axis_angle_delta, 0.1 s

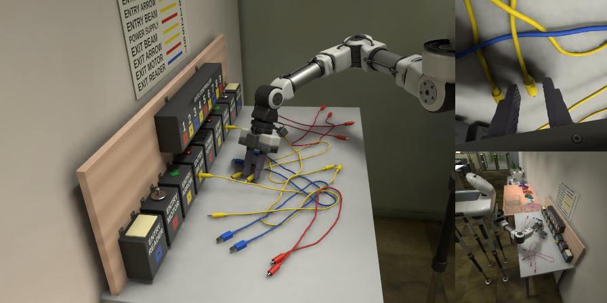R 728 39 23, 20 38 -90, -88 47 0, 28. Base. Camera 516 1052 643, 24 -85 -47, -97 -23 -8

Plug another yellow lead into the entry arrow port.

position: 0.0 0.2 -0.5; rotation: 0.01 -0.88 -0.47 0.1
base: 0.0 0.0 0.0
